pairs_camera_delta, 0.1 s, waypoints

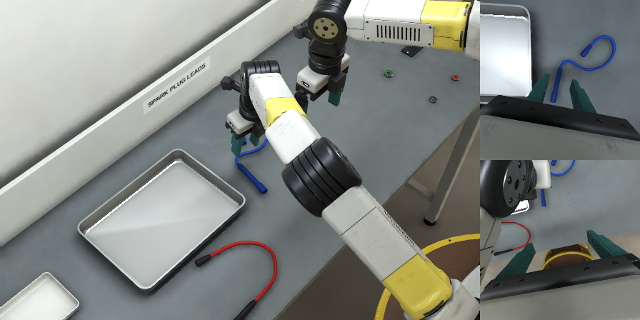R 162 -96 1378, -1 62 78, 68 -57 47, 110. L 13 -36 1577, -11 52 85, 80 -46 39, 44. Camera 1318, 1 -62 -78

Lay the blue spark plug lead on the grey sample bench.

R: position x=+0 y=+0 z=+0 rotation rx=+0.0 ry=+0.0 rz=+0.0 | L: position x=+1 y=-20 z=-25 rotation rx=-0.1 ry=+0.3 rz=-0.1
